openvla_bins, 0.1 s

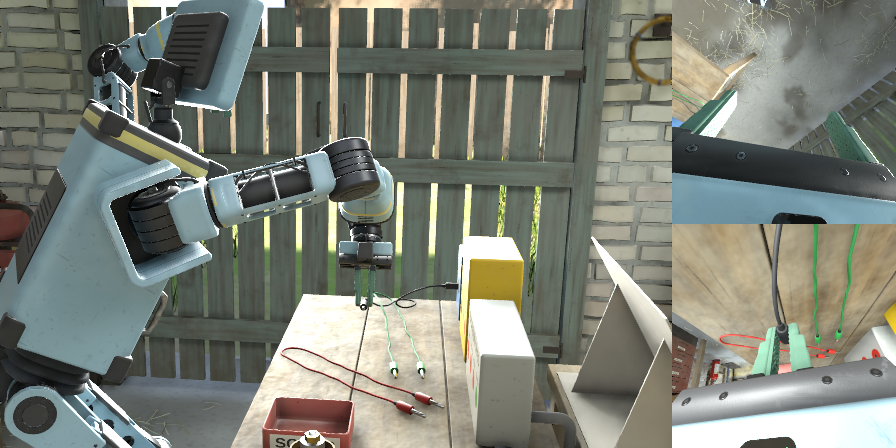R 58 159 1566, -5 95 -32, 100 3 -5, 13. L -289 -286 1890, -1 97 23, -40 -21 89, 110. Base. Camera 588, 1 -97 -23

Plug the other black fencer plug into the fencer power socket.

135 126 129 129 106 123 1 128 128 128 128 128 128 255 128 128 128
